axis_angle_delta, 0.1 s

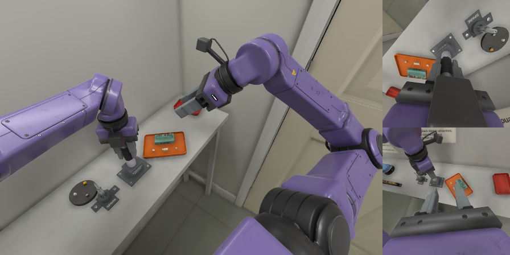R 402 -291 248, 62 42 -67, 55 -83 0, 41. L 491 -136 99, 0 0 -100, 57 82 0, 27. Base. Camera 111 -55 532, 54 -48 -69, -67 -75 0

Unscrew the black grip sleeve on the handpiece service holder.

right position: 0.0 0.0 0.0
left position: -0.1 0.0 0.0; rotation: 0.00 0.00 1.00 39.0; gripper: 0.0
base: 0.0 0.0 0.0
